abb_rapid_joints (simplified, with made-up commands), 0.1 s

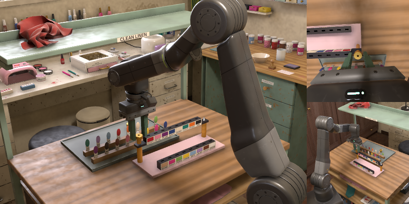R joints -33 30 83 0 66 -165, 501 213 118, 0 0 -100, -32 95 0, 34. Torso joints 406. Base. Camera -573 523 706, 87 -29 -39, -33 -94 -3
MoveAbsJ [-33.4,30.4,83.2,0.1,66.3,-165.1], v10, fine, tool0;
g_MoveTo 34.0;
Set_torso [405.8];
Set_base [0.0,0.0,0.0];

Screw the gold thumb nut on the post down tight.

MoveAbsJ [-33.5,30.3,83.4,0.0,66.1,-166.9], v10, fine, tool0;
Set_base [-0.1,0.0,0.0];
